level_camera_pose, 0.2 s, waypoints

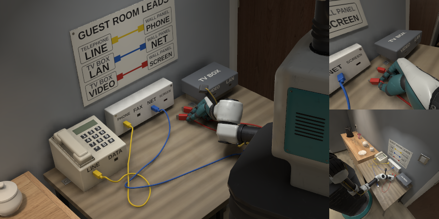R 16 1056 1453, -72 66 23, 30 0 95, 0, tips 15 35 125, 17 54 126, 7 43 73, -10 40 66, -21 39 59. Base. Camera 1070, -4 57 82, 100 7 0
R504764613428566523530500595000t500500500i500500500m500500500r500500500l500500500 B500500500

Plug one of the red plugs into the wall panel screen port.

R504763613428566523530500595001t501511496i502487495m500500497r500500498l501501497
